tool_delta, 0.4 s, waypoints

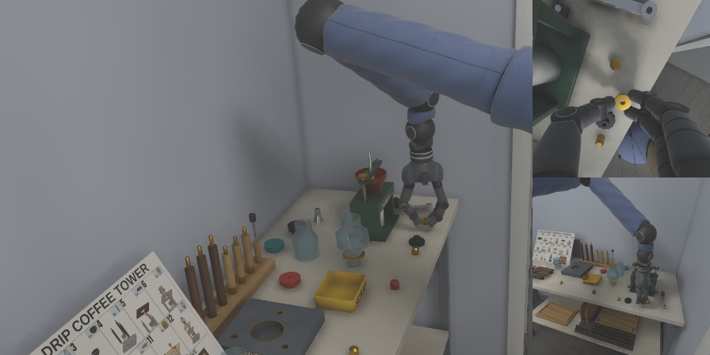R 346 792 1521, 1 100 0, 100 -1 -9, 16, tips 0 -20 176, 15 20 179, -15 16 178. Base. Camera 1620, -5 37 93, 99 13 0

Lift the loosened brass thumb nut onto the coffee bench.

R500500525500500500485t500502499i500497499m500499499 B500500499
